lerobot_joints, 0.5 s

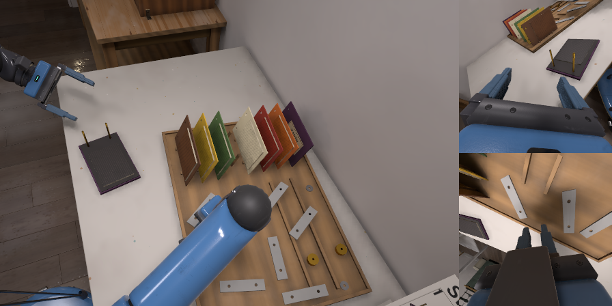R joints 16 -1 106 19 -106 4, 422 -243 73, 5 31 -95, -26 -91 -32, 24. L joints 27 25 48 66 -93 39, 568 231 82, 26 -89 -37, -87 -5 -50, 94. Torso joints 761. Base. Camera 166 -346 758, 55 19 -81, 46 -88 11
{"right_j1.pos": 16.4, "right_j2.pos": -1.4, "right_j3.pos": 105.8, "right_j4.pos": 19.2, "right_j5.pos": -106.0, "right_j6.pos": 4.0, "right_grip.pos": 25, "left_j1.pos": 26.6, "left_j2.pos": 24.9, "left_j3.pos": 48.5, "left_j4.pos": 66.3, "left_j5.pos": -92.9, "left_j6.pos": 38.5, "left_grip.pos": 100, "t1.pos": 761.1, "forward.pos": 0.0, "left.pos": 0.0, "turn_left.pos": 0.0}

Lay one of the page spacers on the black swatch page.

{"right_j1.pos": 15.2, "right_j2.pos": -1.5, "right_j3.pos": 107.3, "right_j4.pos": 1.1, "right_j5.pos": -105.4, "right_j6.pos": -2.2, "right_grip.pos": 25, "left_j1.pos": 26.6, "left_j2.pos": 24.9, "left_j3.pos": 48.5, "left_j4.pos": 66.3, "left_j5.pos": -92.9, "left_j6.pos": 38.6, "left_grip.pos": 100, "t1.pos": 761.1, "forward.pos": -0.2, "left.pos": 0.0, "turn_left.pos": 0.0}
